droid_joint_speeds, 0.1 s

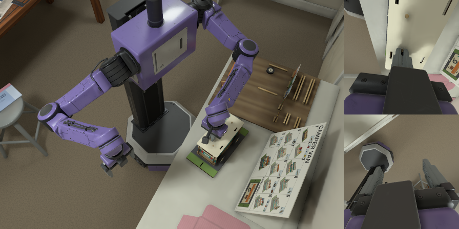R joints 135 109 67 124 -26 -152 82, 330 -460 231, 0 0 -100, 0 -100 0, 94. L joints 82 0 98 75 -60 -118 -150, 474 -98 140, 0 0 -100, 99 11 0, 5. Torso joints 741. Base. Camera 765 -580 1298, -37 33 -87, 70 71 -3

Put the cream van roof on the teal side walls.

[0.00, -0.01, 0.00, 0.00, 0.00, 0.00, 0.00, 0.00, -0.04, 0.05, -0.02, 0.05, -0.05, 0.04, -0.02, 1.00, 0.000, 0.000, 0.000, 0.00]
